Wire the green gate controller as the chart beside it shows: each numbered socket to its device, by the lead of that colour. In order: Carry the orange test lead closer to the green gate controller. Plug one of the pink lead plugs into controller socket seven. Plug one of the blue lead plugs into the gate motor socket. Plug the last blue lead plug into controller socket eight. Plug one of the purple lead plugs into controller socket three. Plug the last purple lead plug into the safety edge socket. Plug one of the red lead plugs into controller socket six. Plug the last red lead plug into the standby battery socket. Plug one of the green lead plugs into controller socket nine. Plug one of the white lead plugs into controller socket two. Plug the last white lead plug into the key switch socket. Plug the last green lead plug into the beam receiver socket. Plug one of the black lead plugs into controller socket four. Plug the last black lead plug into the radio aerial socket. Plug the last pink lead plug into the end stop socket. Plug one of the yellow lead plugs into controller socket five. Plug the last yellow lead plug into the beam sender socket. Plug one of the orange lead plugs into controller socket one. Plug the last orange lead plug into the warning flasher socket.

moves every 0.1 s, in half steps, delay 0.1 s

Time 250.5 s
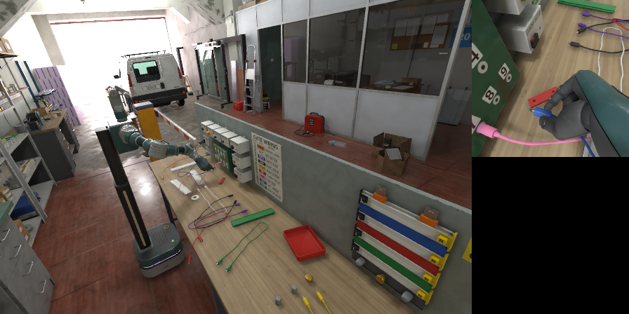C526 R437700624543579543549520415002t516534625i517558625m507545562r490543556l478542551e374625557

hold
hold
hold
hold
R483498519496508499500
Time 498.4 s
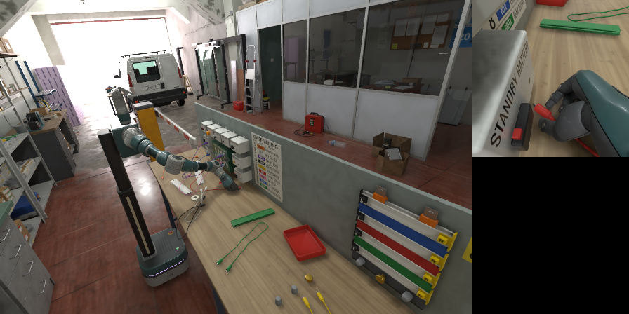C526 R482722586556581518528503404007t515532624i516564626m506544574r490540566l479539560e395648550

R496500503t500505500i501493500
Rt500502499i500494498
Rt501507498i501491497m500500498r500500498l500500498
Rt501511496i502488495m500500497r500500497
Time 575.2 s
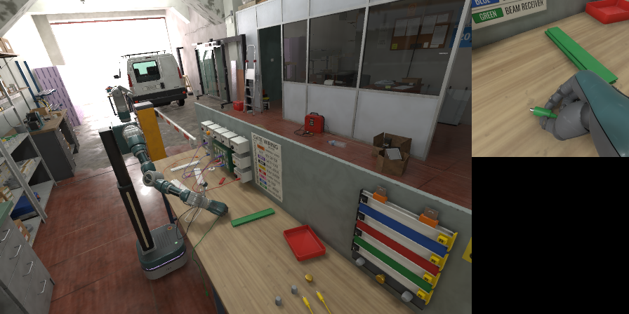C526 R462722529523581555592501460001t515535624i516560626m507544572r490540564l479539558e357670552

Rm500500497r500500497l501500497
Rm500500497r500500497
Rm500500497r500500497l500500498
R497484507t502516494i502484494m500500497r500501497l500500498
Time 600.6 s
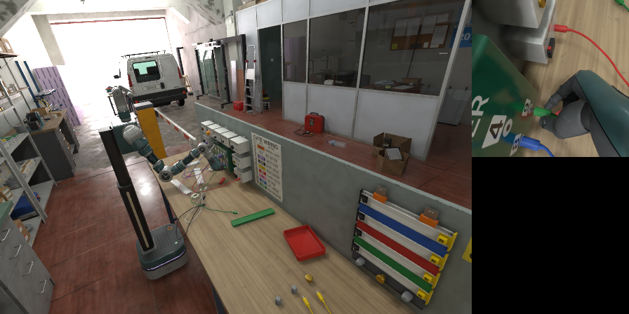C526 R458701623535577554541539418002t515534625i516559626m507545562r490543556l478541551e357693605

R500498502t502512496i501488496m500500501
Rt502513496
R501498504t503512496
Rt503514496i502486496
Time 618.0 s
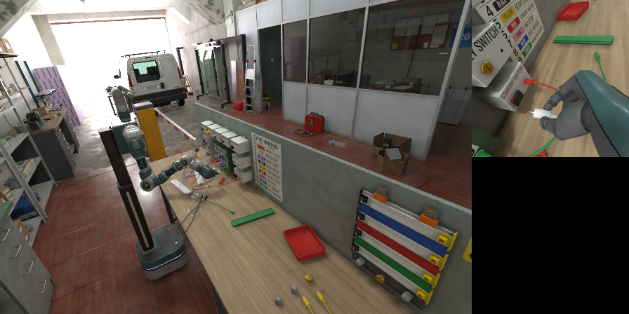C526 R450692591565561544550509414002t514534625i517558626m506545563r490543556l478542551e329699589

R521496490499522504500t502510497i501489496e537496514
R509496494498512502500e523496502
Ri502490497
hold
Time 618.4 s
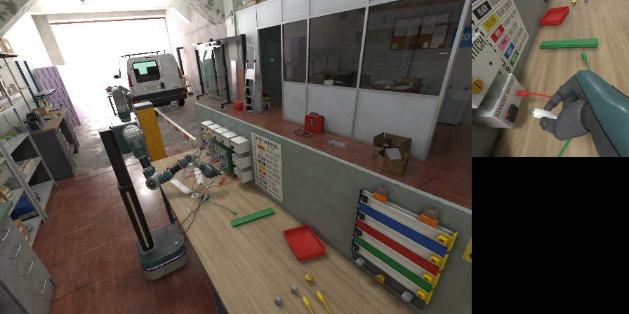C526 R455692588569564534537510408003t514533625i516558626m506545563r490543556l478542551e337699592

R498498500500500500500
R498500502
R501512504497498505500
R505528505493494507500
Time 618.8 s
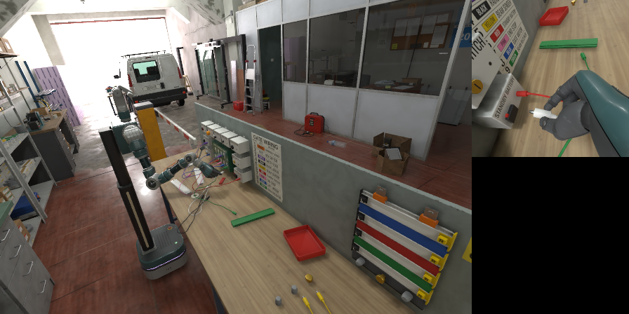C526 R455692589569564534537510408002t514534625i516558626m506545563r490543556l478542551e338699592

R511546506490490510500
R514560508488488514500
R516564509487486517500
R516566511486486515500e515492483
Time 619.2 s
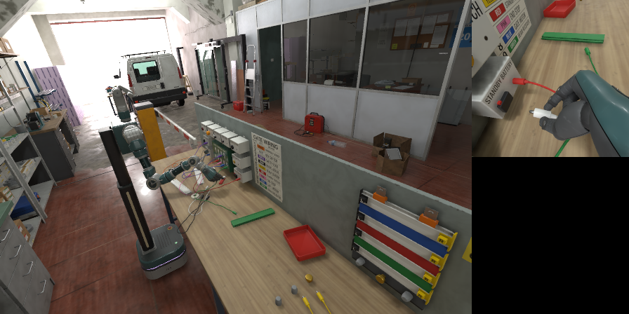C526 R458703590560572534543506410003t514534625i516558626m506545563r490543556l478542551e339698591

R516566511488488514500e516492485
R514566512490490512500t501511497i501489496m500500501r500500501l500500501
R514554512493494507500t501513496i501487495
R510540508t501510497i501490497
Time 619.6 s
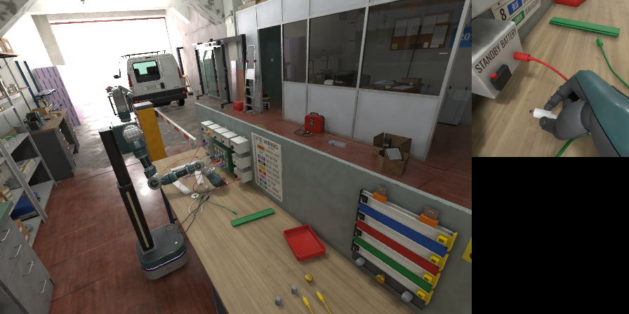C526 R461718592550580532550504413002t515534625i516558626m506545563r490543556l478542551e342697589

R505522505
hold
hold
hold
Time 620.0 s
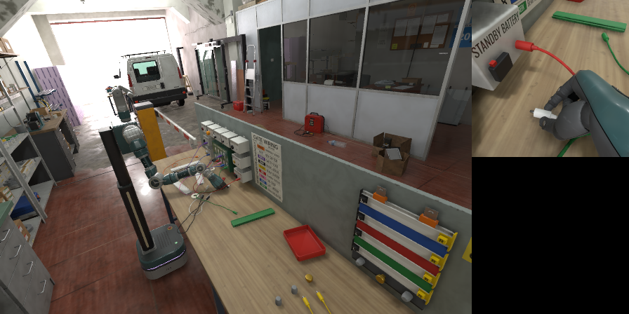C526 R463722593550581532550503413003t514534625i516558626m506545564r490543557l478542552e343697590

Rt501508498i502491497
R496498501500498500500t500504499i500496499
Rt500499500i500501500
R498498500500500500500t500499500
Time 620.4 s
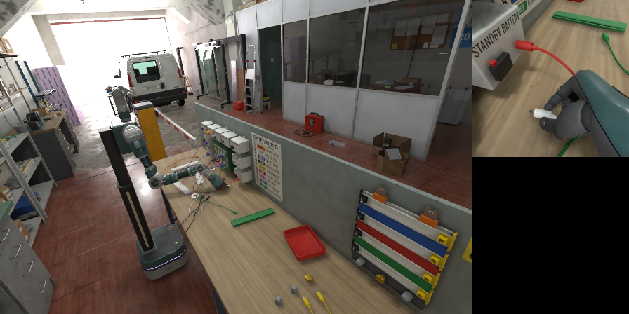C526 R462722593549581532551503414003t514533625i516558626m506545564r490543557l478542552e343697590

Rt500498500i500502500
Rt500498500i500502500
Rt500496500i499505500
Rt500492499i499509499m500499505r500499502l500499501
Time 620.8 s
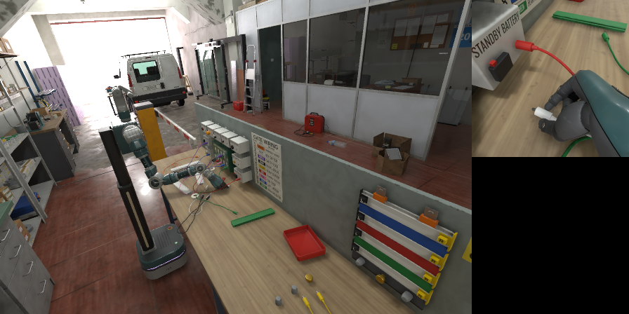C526 R463722593549581532550503414007t514530625i516560626m506545564r490543557l478542552e343697590

Rt500495499i499507499m500500504r500497504l501497503
Rt501498499m500499506r500499503l500499503
Ri500501500m500501504r500497504l501499505
R498496500m500500502r500498504
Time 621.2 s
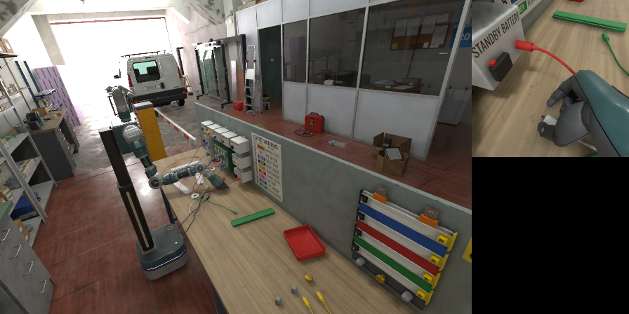C526 R463722593549581532550503414016t515525624i515568625m507544569r490541560l478540554e343697590

R498492500m500500502l501499504
R498490500r500500502l500500502
Rm500500502l500500502
Rm500500502r500501501
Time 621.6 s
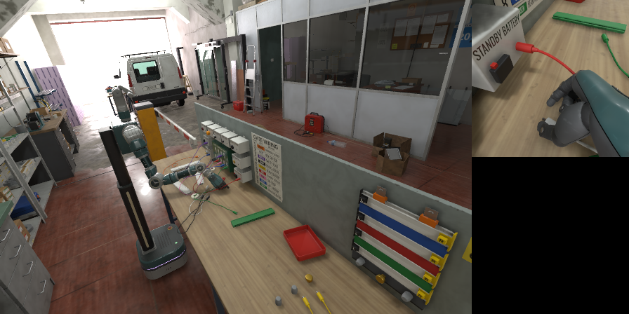C526 R463721593549581532550503414016t515525624i515568626m507544572r490539564l478539559e343697590

Rr500501501
Rr500501501
R494484499m500500501
R487466498r500500501
R463462488
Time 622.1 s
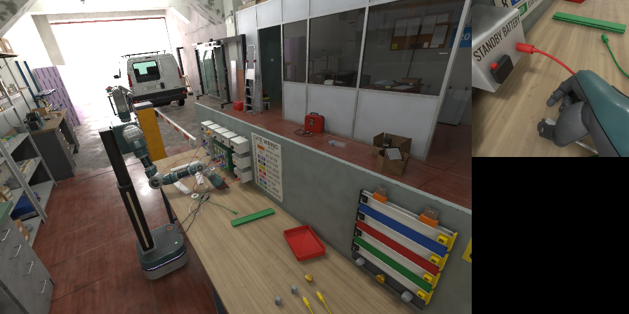C526 R462720593549581532550503414016t515525624i515568626m507544574r490540566l478539560e343697590

R438472481e450506470
R431482480
R446488483
R470494491
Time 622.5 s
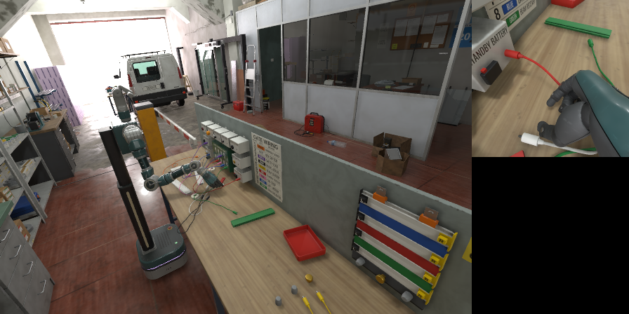C526 R452714589550581532550503414015t515525624i515568625m507544574r490540566l478539560e335698585

hold
hold
hold
hold
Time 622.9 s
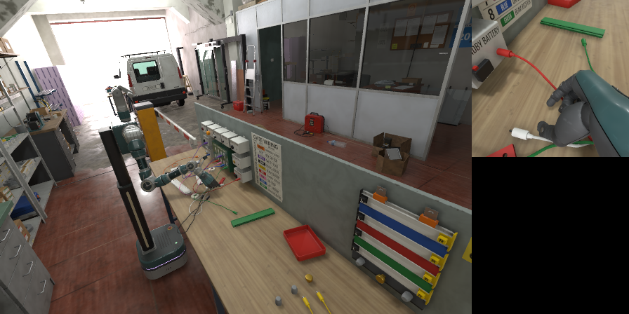C526 R449713588549581532550503414015t515525624i515568625m507544574r490540566l478539560e332698584

R501508530500496500500t500502501i500497500
R506520556500492500500t500503500i501495499
R509536561500490500500t500501500i500498500
R508544545t500503499i500496499
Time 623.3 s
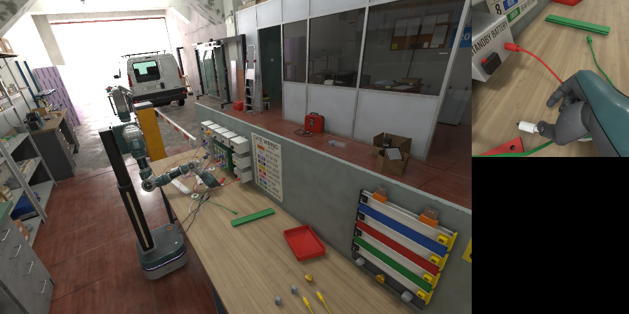C526 R450715594548581533553504415013t515527624i515566625m507544574r490540566l478539560e332699587

R504534524500496498500t499500500i499501500
hold
R496500501
hold
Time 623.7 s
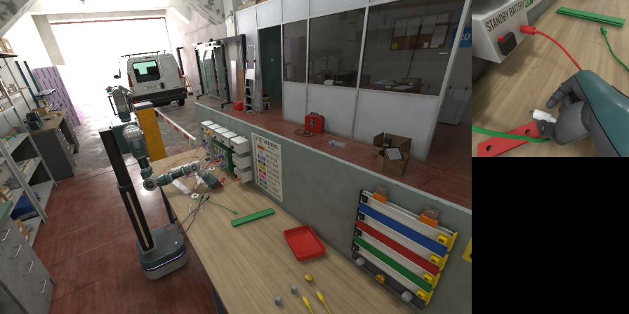C526 R451722600548581535556503417011t515528624i515565625m507544574r490540566l478539560e332699590

hold
hold
hold
R498500500
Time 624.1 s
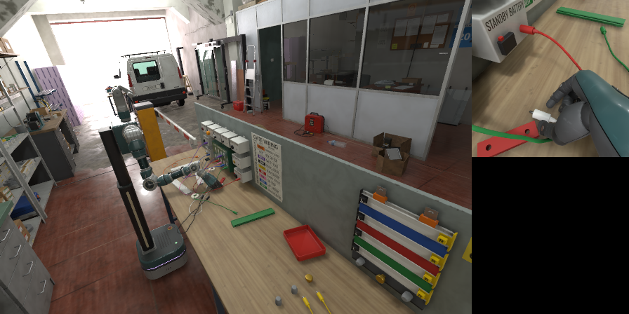C526 R451722600548581535556503417012t515527624i515565625m507544574r490540566l478539560e332699590

R498502500
R498502500
R498502500t500501500
R498504500
Ri500501501
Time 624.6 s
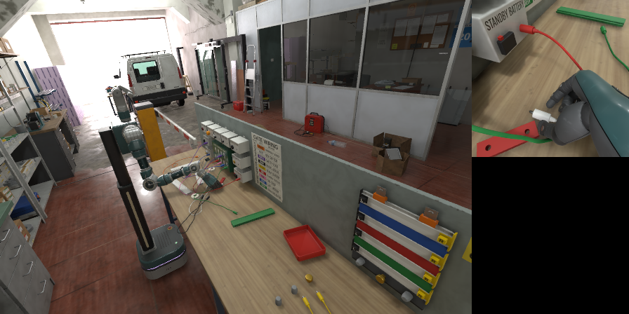C526 R451722600548581535556503417012t515527624i515565625m507544574r490540566l478539560e332699590

hold
Rt500504500i500497500
Ri500496500
Rt500504500i500495500
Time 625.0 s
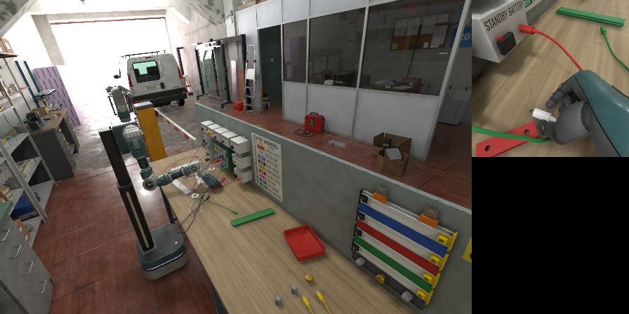C526 R451722599548580535556502417010t515529624i515564625m507544574r490540566l478539560e332699590

Rt500504500
Rt500504500i501494500
Rt500502500i501494500
Rt500502499i501496499
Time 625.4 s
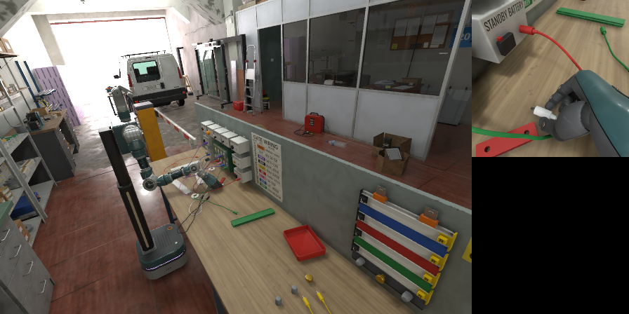C526 R451722599548580535556502417004t515533624i516561626m507544574r490540566l478539560e332699590

Rt500509498i501491497m500499498r500500498l501500498
R497502505t501513496i502487495m500500497r500500497l501500497
Rt501514496i502486495m500500497r500500497
R496502503m500500497r500500497l501500497
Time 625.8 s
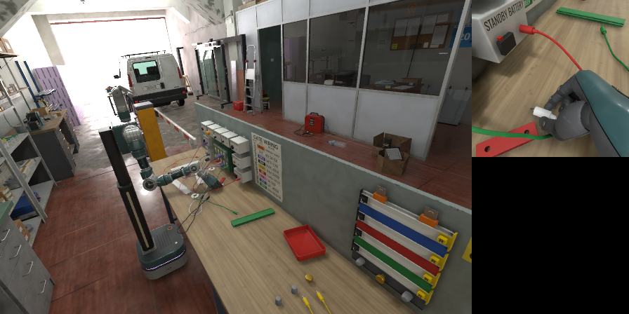C526 R451722599548580535556502417002t515534624i516559626m507544572r490540564l479539558e332699590

Rm500500497r500500497
Rm500500497r500500497l500500498
Rm500500497r500500497l500500498
hold
